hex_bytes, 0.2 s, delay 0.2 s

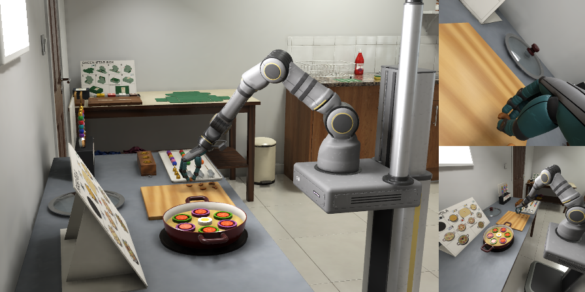R -99 557 1776, -3 100 0, -97 -3 -24, 9, tips 13 29 104, 18 51 105, 3 50 105. Base. Camera 1424, 0 24 97, 100 0 0

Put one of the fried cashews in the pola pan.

A2D8C27BD7A37F57F0FFF800800800800800800800800800800800800
